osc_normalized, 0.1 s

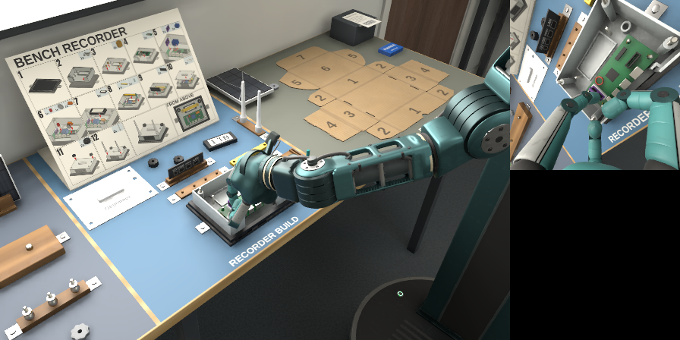R 422 -412 856, 3 -52 -85, -4 85 -52, 10, tips 0 1 152, 17 10 112, -17 10 112. Base. Camera 846 68 1486, -54 -54 -65, -71 70 1

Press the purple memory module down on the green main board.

[-0.002, 0.001, 0.011, 0.000, 0.000, 0.000, 0.86, 0.000, 0.000, 0.000, 0.000, 0.000, 0.000, 0.000, 0.000, 0.000, 0.000, 0.000, 0.000]
